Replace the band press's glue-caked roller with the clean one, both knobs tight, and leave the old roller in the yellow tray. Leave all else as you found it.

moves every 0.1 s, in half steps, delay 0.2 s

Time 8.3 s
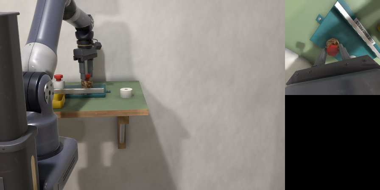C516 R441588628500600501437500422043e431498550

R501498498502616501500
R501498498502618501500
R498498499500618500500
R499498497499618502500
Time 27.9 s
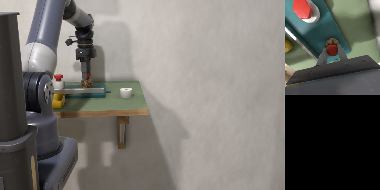C516 R441587628500600500496500600034e431498550

R501498498498382499500
R501498498499380497500
R500498500499380497500
R500496500498380499500
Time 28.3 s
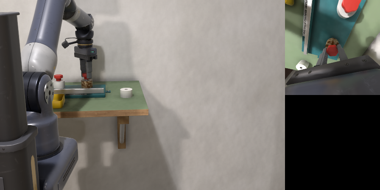C516 R441587628500600500414500550034e431498550

R500496500498382499500
R500496500499382497500
R500496500501380498500
R500496500501380498500
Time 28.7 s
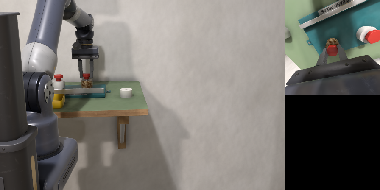C516 R441587628499600500403499475034e431498550

R500496500501380498500
R500496500501382498500
R498496499501382498500
R498496499501380498500
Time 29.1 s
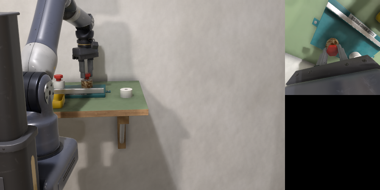C516 R441587628499600500459499409034e431498550

R498494499501380498500
R498494499501382498500
R498494499501380498500
R498494499501380498500
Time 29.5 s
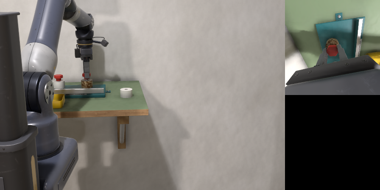C516 R441587628500600499554500416034e431498550

R498494499500388500500
R499496497500430500500
hold
hold
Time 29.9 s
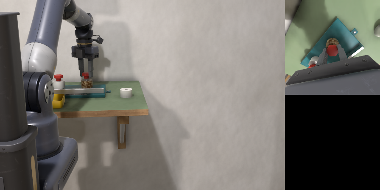C516 R441586628500600500594500465034e431498550

hold
R499480494
R497466491
R490468475
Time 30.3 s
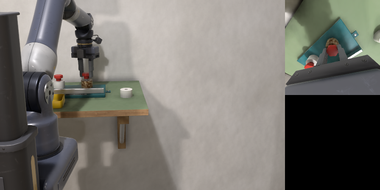C516 R441584627500600500594500466034e431497549

R487486458
R483512449
R483538449
R487556461
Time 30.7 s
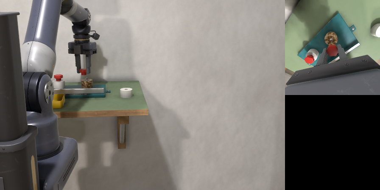C516 R438583620500600500594500466034e429492543

R494560477
R498550492
R499534497
R501516498
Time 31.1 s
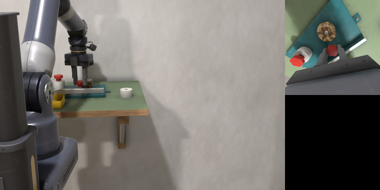C516 R436595615500600500594500466034e429492543

hold
hold
R501498498
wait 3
R501498498500500500530
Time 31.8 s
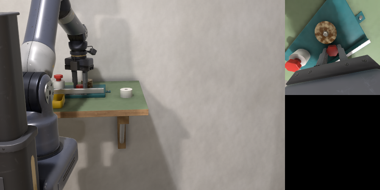C516 R436597615500600500594500466034e429493544

hold
hold
hold
hold
hold
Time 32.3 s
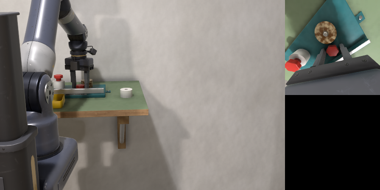C516 R436597615500600500594500466058e429493544

R501498503
R506496516
R512494529
R518494545
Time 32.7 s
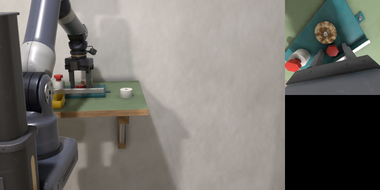C516 R436596615500600500594500466064e429494545

R519496548
R516498541
R512498529
hold
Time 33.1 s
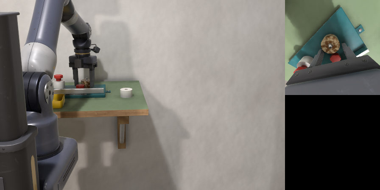C516 R440596626500600499594500466064e431499551

R502498501
hold
hold
R499498497500498500460
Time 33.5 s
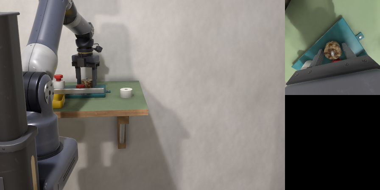C516 R441596628500600500594500466064e431501552

R499498497500500500460
R501498498502500501460
R501498498502500501460
R501498498500500500490
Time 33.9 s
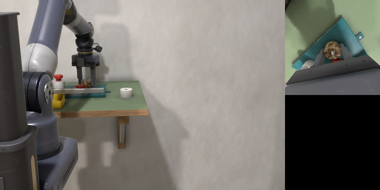C516 R441596628500600500594500466049e431500552

R499498497500500500490
R499490497500500500490
R499470497
R501450498
R499436497
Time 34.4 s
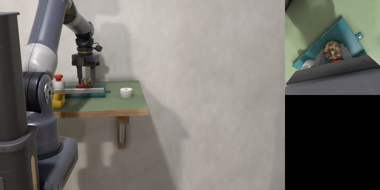C516 R441592628500600500594500466049e431499551

R495436490
R485452471
R471472448
R456490424
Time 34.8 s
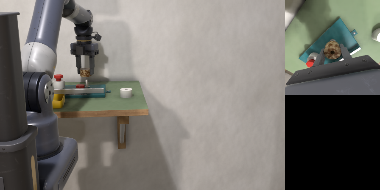C516 R439581625500600500594500466049e430494546

R446502403
R440512394
R437520391
R439524392
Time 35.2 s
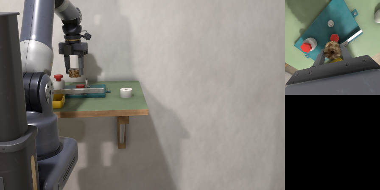C516 R428581606500600500594500466049e425484531

R440526394
R442528401
R451524414
R466518438
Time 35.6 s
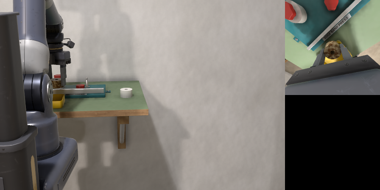C516 R413588581500600500594500466049e421478516

R480512461
R492504483
R498500496
hold
